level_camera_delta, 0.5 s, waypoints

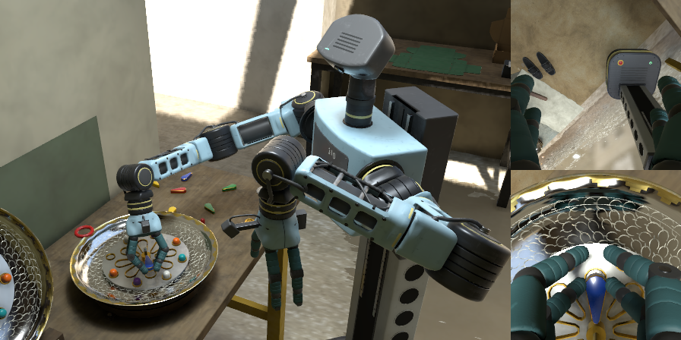R -252 815 934, 14 91 -39, -94 0 -34, 13, tips 19 -14 131, 19 15 131, -19 16 132, -19 -17 132. L 40 586 653, 0 100 0, -27 0 96, 112, tips 19 66 131, 19 -66 131, -19 -66 131, -19 66 131. Base. Camera 919, 0 50 87, 100 -1 0

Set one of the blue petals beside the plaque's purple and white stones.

R500518500t500499500i500500500m500474487r500527487 L500500500500500500500 B500500500
